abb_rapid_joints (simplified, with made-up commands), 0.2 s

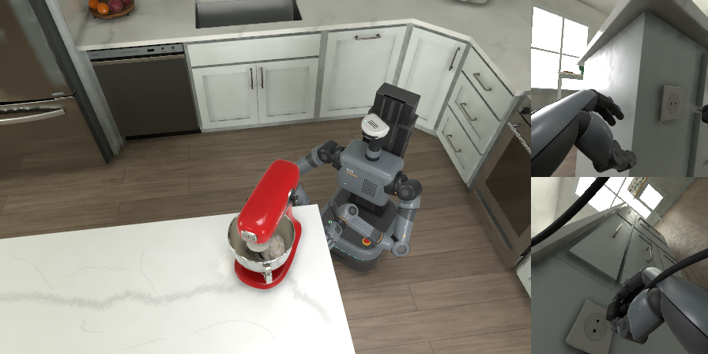R joints 9 41 -19 133 -12 -52 147, 592 -180 696, 76 65 1, 65 -75 -13, 23, tips 12 28 122, 25 66 125, 6 70 125, -13 57 121. L joints 27 21 -48 127 -31 -79 100, 544 -13 651, 69 -48 -55, -72 -51 -47, 55, tips 17 -11 124, 27 -83 124, 6 -83 124, -16 -83 121. Torso joints 181. Base. Camera 1445 395 2255, -52 -39 -76, -58 81 -2
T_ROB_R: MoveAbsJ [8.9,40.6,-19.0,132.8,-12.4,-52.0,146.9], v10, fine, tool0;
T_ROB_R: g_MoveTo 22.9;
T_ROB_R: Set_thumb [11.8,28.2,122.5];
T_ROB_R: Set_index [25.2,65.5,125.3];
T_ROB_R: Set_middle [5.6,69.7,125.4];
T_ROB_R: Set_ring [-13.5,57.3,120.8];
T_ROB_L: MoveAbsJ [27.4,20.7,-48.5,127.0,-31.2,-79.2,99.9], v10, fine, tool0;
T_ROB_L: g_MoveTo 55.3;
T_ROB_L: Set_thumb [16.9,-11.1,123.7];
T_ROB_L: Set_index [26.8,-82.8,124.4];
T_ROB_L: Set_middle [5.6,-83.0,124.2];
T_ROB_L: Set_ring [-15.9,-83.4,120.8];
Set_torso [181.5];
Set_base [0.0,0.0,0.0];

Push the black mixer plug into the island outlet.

T_ROB_R: MoveAbsJ [13.6,38.9,-21.7,129.0,-13.6,-53.0,147.8], v150, fine, tool0;
T_ROB_R: g_MoveTo 8.4;
T_ROB_R: Set_thumb [23.9,76.1,96.7];
T_ROB_R: Set_index [22.3,33.5,111.0];
T_ROB_R: Set_middle [5.6,49.6,117.5];
T_ROB_R: Set_ring [-13.8,58.0,120.8];
T_ROB_L: MoveAbsJ [27.8,20.2,-48.3,126.6,-31.1,-79.2,100.2], v20, fine, tool0;
T_ROB_L: g_MoveTo 55.6;
T_ROB_L: Set_thumb [16.9,-11.0,123.7];
T_ROB_L: Set_index [26.6,-83.2,124.5];
T_ROB_L: Set_middle [5.6,-83.4,124.3];
T_ROB_L: Set_ring [-16.3,-83.7,120.8];
